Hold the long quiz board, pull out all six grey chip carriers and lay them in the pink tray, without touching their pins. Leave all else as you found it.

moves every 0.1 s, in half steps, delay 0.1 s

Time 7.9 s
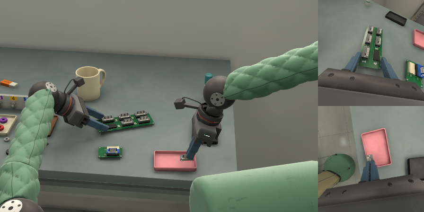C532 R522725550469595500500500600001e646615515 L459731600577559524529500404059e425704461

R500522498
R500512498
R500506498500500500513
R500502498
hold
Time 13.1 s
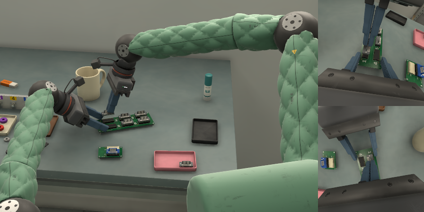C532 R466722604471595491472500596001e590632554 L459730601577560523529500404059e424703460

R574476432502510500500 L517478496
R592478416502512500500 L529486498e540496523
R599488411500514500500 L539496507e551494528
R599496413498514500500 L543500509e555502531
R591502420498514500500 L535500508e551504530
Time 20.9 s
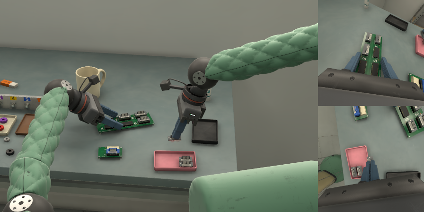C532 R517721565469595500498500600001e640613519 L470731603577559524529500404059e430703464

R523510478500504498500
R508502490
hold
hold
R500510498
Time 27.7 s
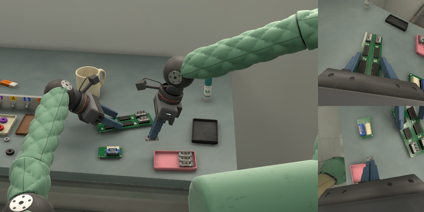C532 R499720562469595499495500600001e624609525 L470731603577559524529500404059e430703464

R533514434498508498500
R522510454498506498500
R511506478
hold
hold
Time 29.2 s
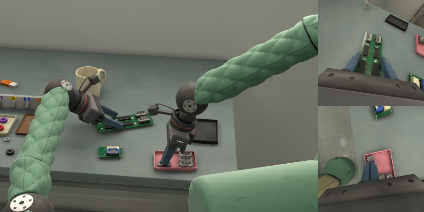C532 R505730550469595500500500600014e622605522 L470731604577559524529500404059e430703464

R500496498
R500490498
R500482498
R500472498
R500468502
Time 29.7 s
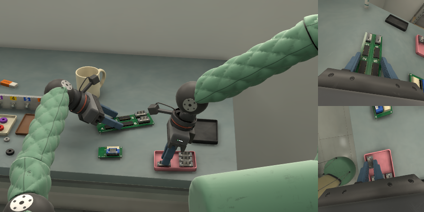C532 R505728550470595500500500600014e624605521 L470731604577559524529500404059e430703464

R494472519500498498500
R486478544502494492500
R479486577501488486500
R472488600500484484500e439528562
R469492614500482482500e426530566 L500518498
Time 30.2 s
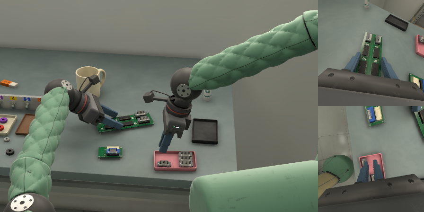C532 R502722562476597499494500600014e618608528 L470731603577559524529500404059e430703464

R469494612502482482500e417526560
R469496614504482480500
R467496612506482483500e419542562
R471500604506482483500e430556565
R477506593505486487500e434550557 L503518497
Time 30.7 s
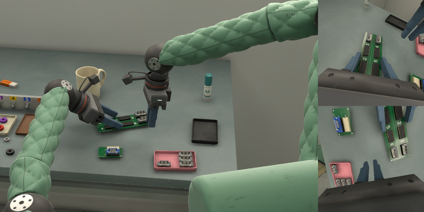C532 R493722591492600498478500598014e600616541 L470731604578559524529500404059e430703464

R482508572505490489500e445544547
R485506548504492493500e465544539
R493502521e482536527
R498498508e486520515
R500496498502500500500e488510510
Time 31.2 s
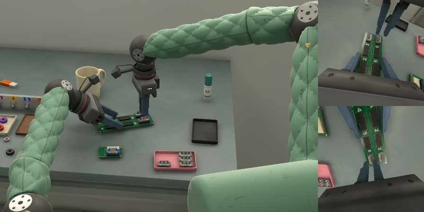C532 R490724606500600499471500596014e594623548 L470731604577559524529500404059e429703463

hold
L501518496
R500500498
R500510498
R501520496
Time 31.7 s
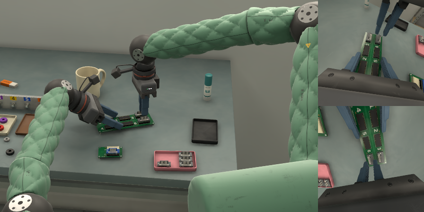C532 R490725605500600500471500596014e594624548 L470731604577559524529500404059e429703463

R501522496
R500518498
R500512498
R500506498
hold
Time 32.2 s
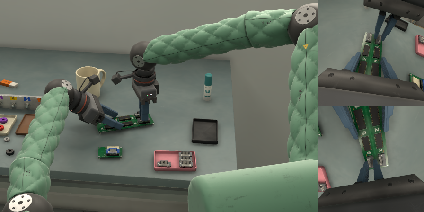C532 R490729605500600500471500596014e594625549 L470731604577559524529500404059e429703463

hold
R498498498500500500486
hold
hold
R500496498
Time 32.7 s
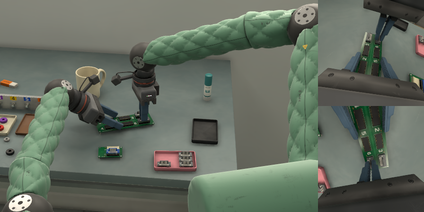C532 R490730605500600500471500596001e593625549 L470731604577559524529500404059e429703463

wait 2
R500494498
R500488498
R500482498
R500474498
R500466498
R500460498
R505470487500502498500
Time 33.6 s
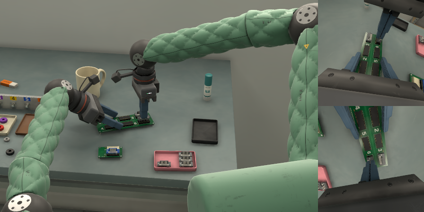C532 R490725605500600500471500596001e595623548 L470731604577559524529500404059e429703463

R509478469500506498500
R517482440500510500500
R525482415500514500500
R531486398500516500500
R530492392500518500500
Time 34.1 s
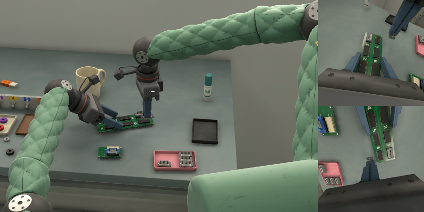C532 R495720589500600500480500598001e603617542 L470731604577559524529500404059e429703463

R530498392500518500500
R530500394498518500500
R531506396498518500500
R527512406498518500500
R524514421500514500500
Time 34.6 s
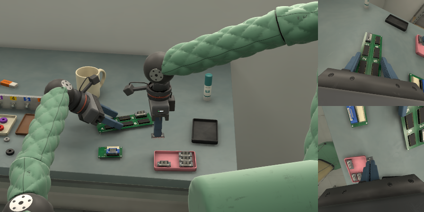C532 R502721566500600500494499600001e612610532 L470731604577559524529500404059e430703464

R516514446500508500500
R509510467498504500500
hold
hold
hold
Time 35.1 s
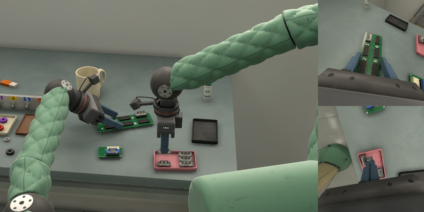C532 R505724556500600500500500600001e613608530 L470731604577559524529500404059e430703464

hold
R501510496
R500522498500502500500
R500526498
R500522498
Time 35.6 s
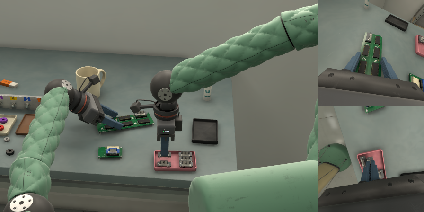C532 R505728556500600500501500600001e612609531 L470731604577559524529500404059e430703464

R500516498
R500508498502500500513
R500502498
hold
hold
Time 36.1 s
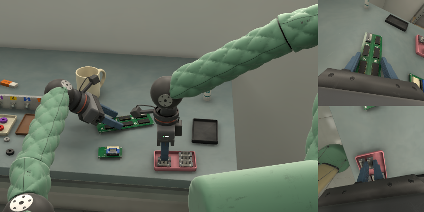C532 R505731556500600500501500600014e611609532 L470731604577559524529500404059e430703464

R500496498
R500488498
R498480498
R498472498
R500468502
R493472521500496498500
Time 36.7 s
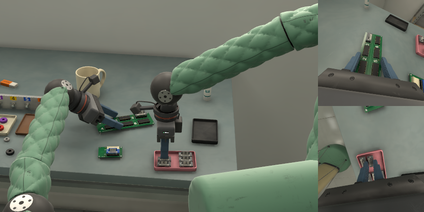C532 R505726556500600500501500600014e613608530 L470731604577559524529500404059e430703464

R485478548500492500500
R474484582500488500500
R468486606500484500500
R466490617500482500500
R464492617500482500500
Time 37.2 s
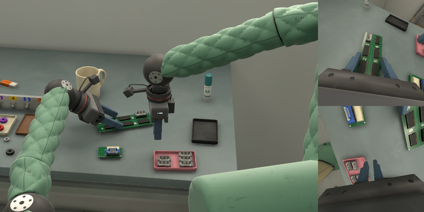C532 R498722577500600500489500599014e607614538 L470731604577559524529500404059e430703464

R463494619500482500500 L501518496
R464496617502482500500
R468502608502482500500
R471504596502484500500
R477506575502488500500
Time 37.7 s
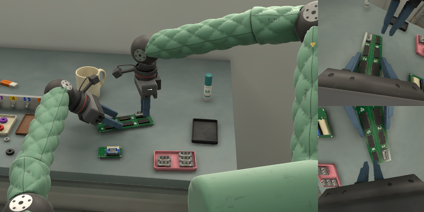C532 R489723609500600499473501596014e594624548 L470731604577559524529500404059e429703464

R485506548502492500500
R493502523
hold
hold
hold
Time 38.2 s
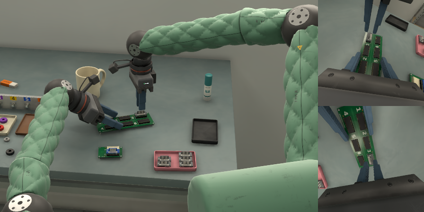C532 R487724613500600500471500596014e590626551 L470731604577559524529500404059e429703463

R498510498
R498520498
R500524498
R500516498
R500510498
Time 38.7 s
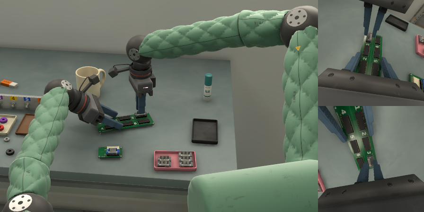C532 R487729613500600500471500596014e589628552 L470731604577559524529500404059e429703464

R500506498
hold
hold
R500496498500500500486
hold
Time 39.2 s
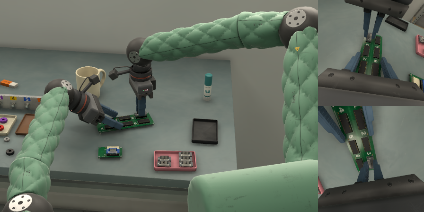C532 R487729613500600500471500596009e589628552 L470731604577559524529500404059e429703464

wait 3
R500492498
R500488498
R500482498
R500476498
R498470498
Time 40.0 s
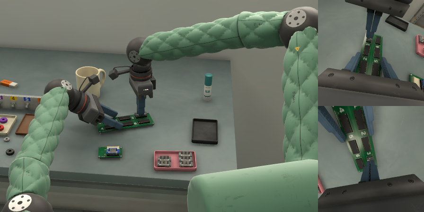C532 R487728613500600500471500596001e590628552 L470731604577559524529500404059e429703463

R498468498 L501516494
R500478498 L501506496
R503482495 L497492495
R507482477500504500500 L485470493
R515478452502508500500e511484488 L473448484
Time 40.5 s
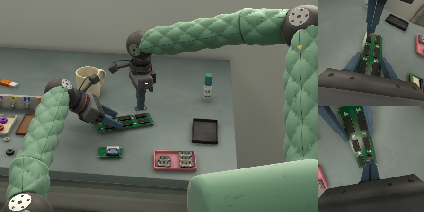C532 R488723611500600500473500596001e591625550 L468728604577560523529500404059e428702463

R526474420502512500500e525474479 L475440466
R533476397500514500500 L485448448500500500536
R537488387500518500500 L484448433
R537498387500520500500 L485446427500500500540e436488455
R537502389498518500500 L488454436500500500540e450488464
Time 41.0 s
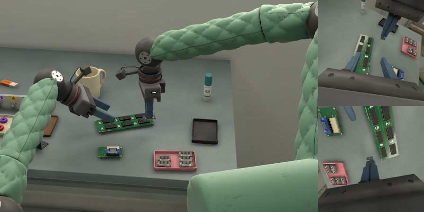C532 R496720588499600501485499599001e605616540 L464716591576560524530500405059e411696452

R537504389498518500500 L492466453500500500540e472492479
R537510398498518498500 L497482475500502500540e497500497
R530514408498516498500 L500492490500502500540
R521514431498510500500 L499498496500500498528
R514512454500506500500 L498498498
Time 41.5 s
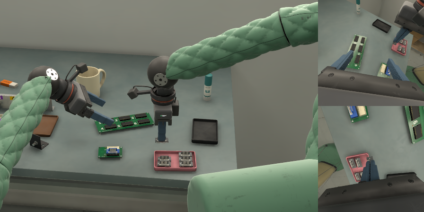C532 R504723563500600500499500600001e613610532 L463712585576560524530500404099e406694447

R508506475500504500500 L498498498500500500500
hold
hold
L501496496
R500498498
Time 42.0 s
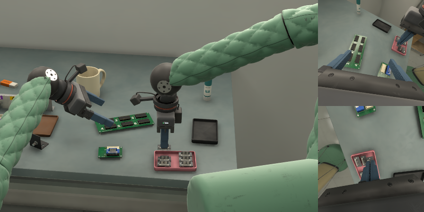C532 R505724562500600500501500600001e614609531 L463712585576560523529500404110e406694447

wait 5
L501494494
hold
hold
hold
R502510498
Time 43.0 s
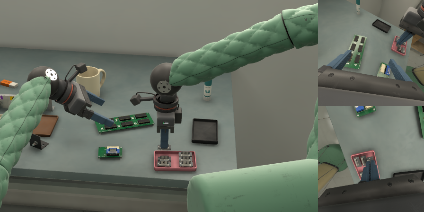C532 R505724562500600500501500600001e614610531 L463711585576560523529500404110e405694447

R502522498
R501526496
R501520496
R501514496 L499496496
R501506496500500500513
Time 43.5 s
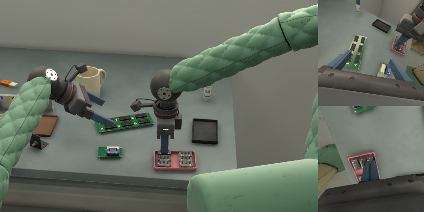C532 R505730562500600500501500600001e612611533 L463711585576560523529500404110e405694447

R501502496
R500498498
hold
hold
R499488496
R499480496
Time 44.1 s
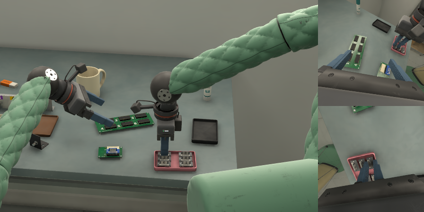C532 R505731562500600500501500600014e612611533 L463711585576560523529500404110e405694447

R500470498
R500464498500500500536
R501456496
R501448496500500500540
R500432498502500500540
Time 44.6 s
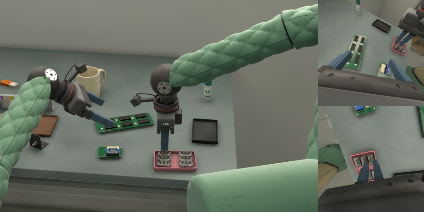C532 R505722561500600500501500600033e615609530 L463711585576560523529500404110e405694447

R500424498500500500540
R501432496500500500540
R500452498500500500527
R500474498
R500490498
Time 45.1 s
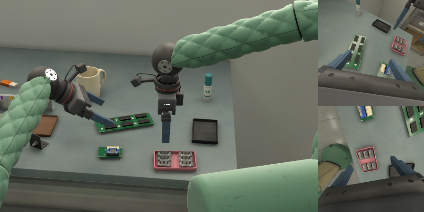C532 R505708562499600500501500600109e619607526 L463711585576560523529500404110e405694447

hold
hold
hold
hold
hold
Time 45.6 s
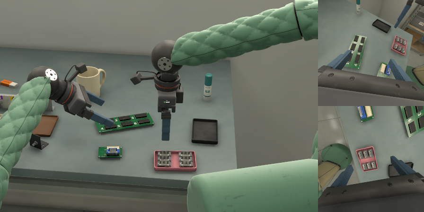C532 R505708562500600500501500600109e619607526 L463711585576560523529500404110e405694447

hold
hold
hold
hold
hold
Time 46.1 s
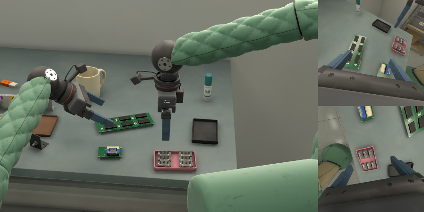C532 R505708562500600500501500600109e619607526 L463711585576560523529500404110e405694447

done
